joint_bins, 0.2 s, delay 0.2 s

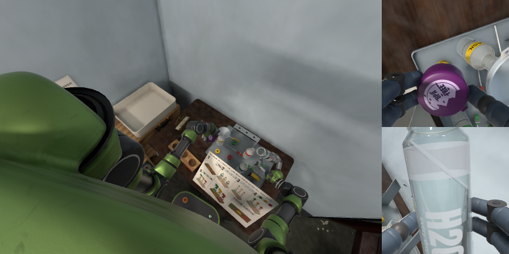R joints 26 1 71 65 -81 -53, 568 -219 233, 85 53 1, 37 -61 70, 49, tips 0 -34 145, 12 32 146, -12 32 146. L joints -2 -4 96 38 -50 137, 534 127 195, 16 -20 -97, 82 -52 24, 43, tips 0 29 144, 12 -31 146, -12 -31 146. Torso joints 803. Base. Camera 92 33 1043, 45 26 -86, 50 -87 0

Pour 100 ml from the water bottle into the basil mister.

128 128 128 128 128 128 69 128 128 128 128 128 128 128 128 128 134 144 83 123 147 119 56 128 128 128 128 128 128 128 128 128 128 128 128 128
